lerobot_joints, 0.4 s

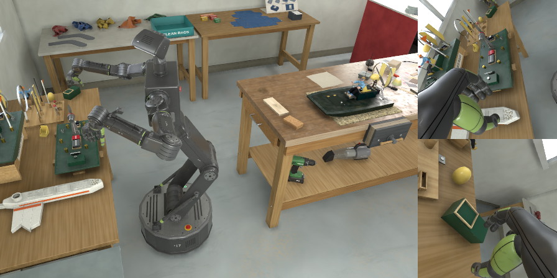R joints 57 40 -29 52 17 -72 17, 619 -549 94, -15 -30 -94, 89 -46 0, 68, tips 15 5 125, 24 88 125, 6 88 125, -10 40 66, -21 39 59. L joints 76 102 -51 120 126 -79 -32, 302 355 295, 0 0 -100, -57 82 0, 36, tips 15 -22 125, 21 -72 125, 4 -72 125, -12 -73 122, -28 -74 109. Torso joints 460. Base. Camera -47 1559 1231, -9 -78 -62, -99 11 1
{"right_j1.pos": 57.5, "right_j2.pos": 39.8, "right_j3.pos": -29.3, "right_j4.pos": 52.5, "right_j5.pos": 16.8, "right_j6.pos": -72.3, "right_j7.pos": 17.1, "right_grip.pos": 71, "right_thumb_x.pos": 15.1, "right_thumb_y.pos": 4.9, "right_thumb_z.pos": 124.5, "right_index_x.pos": 24.1, "right_index_y.pos": 87.9, "right_index_z.pos": 125.1, "right_middle_x.pos": 5.9, "right_middle_y.pos": 88.5, "right_middle_z.pos": 125.3, "right_ring_x.pos": -9.7, "right_ring_y.pos": 40.0, "right_ring_z.pos": 66.3, "right_little_x.pos": -21.2, "right_little_y.pos": 39.4, "right_little_z.pos": 59.2, "left_j1.pos": 76.4, "left_j2.pos": 102.1, "left_j3.pos": -50.9, "left_j4.pos": 120.0, "left_j5.pos": 125.9, "left_j6.pos": -78.9, "left_j7.pos": -31.6, "left_grip.pos": 37, "left_thumb_x.pos": 15.2, "left_thumb_y.pos": -21.6, "left_thumb_z.pos": 124.7, "left_index_x.pos": 21.3, "left_index_y.pos": -72.3, "left_index_z.pos": 125.4, "left_middle_x.pos": 3.7, "left_middle_y.pos": -72.3, "left_middle_z.pos": 125.0, "left_ring_x.pos": -12.5, "left_ring_y.pos": -73.0, "left_ring_z.pos": 121.8, "left_little_x.pos": -27.8, "left_little_y.pos": -74.4, "left_little_z.pos": 109.4, "t1.pos": 460.2, "forward.pos": 0.0, "left.pos": 0.0, "turn_left.pos": 0.0}

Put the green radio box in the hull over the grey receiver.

{"right_j1.pos": 57.8, "right_j2.pos": 39.4, "right_j3.pos": -29.5, "right_j4.pos": 51.6, "right_j5.pos": 16.6, "right_j6.pos": -71.9, "right_j7.pos": 16.9, "right_grip.pos": 71, "right_thumb_x.pos": 15.1, "right_thumb_y.pos": 5.0, "right_thumb_z.pos": 124.5, "right_index_x.pos": 24.1, "right_index_y.pos": 88.0, "right_index_z.pos": 125.0, "right_middle_x.pos": 5.8, "right_middle_y.pos": 88.6, "right_middle_z.pos": 125.3, "right_ring_x.pos": -9.8, "right_ring_y.pos": 40.0, "right_ring_z.pos": 66.0, "right_little_x.pos": -21.0, "right_little_y.pos": 39.3, "right_little_z.pos": 59.2, "left_j1.pos": 76.3, "left_j2.pos": 101.6, "left_j3.pos": -50.9, "left_j4.pos": 119.7, "left_j5.pos": 125.5, "left_j6.pos": -79.0, "left_j7.pos": -31.4, "left_grip.pos": 37, "left_thumb_x.pos": 15.1, "left_thumb_y.pos": -21.7, "left_thumb_z.pos": 124.7, "left_index_x.pos": 21.2, "left_index_y.pos": -72.4, "left_index_z.pos": 125.4, "left_middle_x.pos": 3.7, "left_middle_y.pos": -71.6, "left_middle_z.pos": 125.4, "left_ring_x.pos": -12.4, "left_ring_y.pos": -73.0, "left_ring_z.pos": 121.8, "left_little_x.pos": -27.7, "left_little_y.pos": -74.4, "left_little_z.pos": 109.3, "t1.pos": 460.3, "forward.pos": 46.8, "left.pos": 7.8, "turn_left.pos": 0.0}
